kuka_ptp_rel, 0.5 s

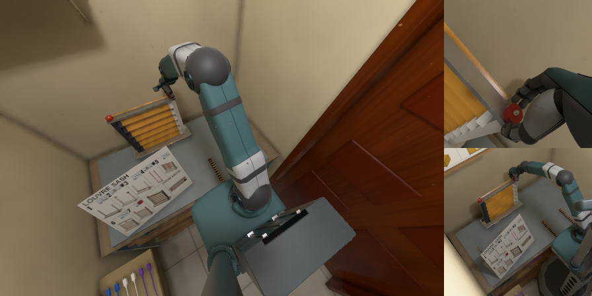R joints -4 34 86 22 -5, 719 64 1144, 1 -5 -100, 99 15 1, 37, tips 14 21 124, 22 74 125, 5 73 124. Torso joints 759. Base. Camera 0 140 1695, 45 -25 -86, -49 -87 0

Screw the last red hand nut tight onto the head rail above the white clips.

PTP_REL {A1 -1.52, A2 -1.73, A3 4.63, A4 -7.36, A5 -25.01}
GRIP(11.1)
SET_thumb({thumb_x 1.7, thumb_y 12.1, thumb_z 0.1})
SET_index({index_x -0.3, index_y -12.6, index_z 0.2})
SET_middle({middle_x -0.5, middle_y -10.5, middle_z 0.6})
